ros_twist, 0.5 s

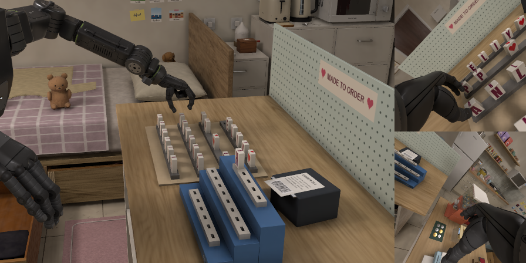R 380 -422 303, 0 0 -100, 100 0 0, 81, tips 13 -10 103, 18 89 104, 3 90 105, -11 90 102, -24 88 86. L 450 575 81, 18 5 -98, -94 -27 -19, 36, tips 13 -15 105, 20 -64 106, 5 -64 106, -8 -34 56, -18 -33 50. Base. Camera 650 -930 627, -9 92 -38, 99 10 1

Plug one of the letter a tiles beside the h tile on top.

right_twist: {linear: {x: 0.000, y: 0.000, z: 0.000}, angular: {x: 0.00, y: 0.00, z: 0.00}}
right_gripper: {position: 0.081}
right_thumb: {thumb_x: 0.000, thumb_y: 0.000, thumb_z: 0.000}
right_index: {index_x: 0.000, index_y: 0.000, index_z: 0.000}
right_middle: {middle_x: 0.000, middle_y: 0.000, middle_z: 0.000}
right_ring: {ring_x: 0.000, ring_y: 0.000, ring_z: 0.000}
right_little: {little_x: 0.000, little_y: 0.000, little_z: 0.000}
left_twist: {linear: {x: 0.000, y: -0.004, z: 0.000}, angular: {x: 0.00, y: 0.00, z: 0.00}}
left_gripper: {position: 0.036}
left_thumb: {thumb_x: 0.000, thumb_y: 0.000, thumb_z: 0.000}
left_index: {index_x: 0.000, index_y: 0.000, index_z: 0.000}
left_middle: {middle_x: 0.000, middle_y: 0.000, middle_z: 0.000}
left_ring: {ring_x: 0.000, ring_y: 0.000, ring_z: 0.000}
left_little: {little_x: 0.000, little_y: 0.000, little_z: 0.000}
cmd_vel: {linear: {x: 0.000, y: 0.000}, angular: {z: 0.000}}
